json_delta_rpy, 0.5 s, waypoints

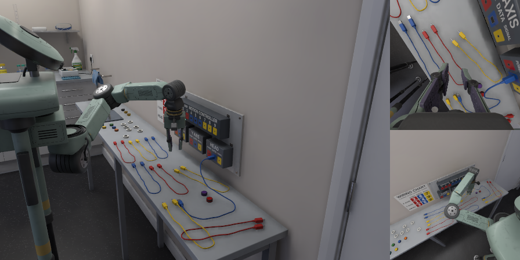R 639 22 170, 6 14 -99, 92 -39 0, 28. Base. Camera 212 -1123 678, 39 86 -34, 91 -41 1

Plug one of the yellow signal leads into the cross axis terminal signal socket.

{"arm": {"position": {"x": 60.1, "y": 60.7, "z": -20.0}, "rotation": {"roll": 0.2, "pitch": -3.4, "yaw": 36.9}}, "base": {"forward": 0.0, "left": 0.4, "turn_left": 0.0}}
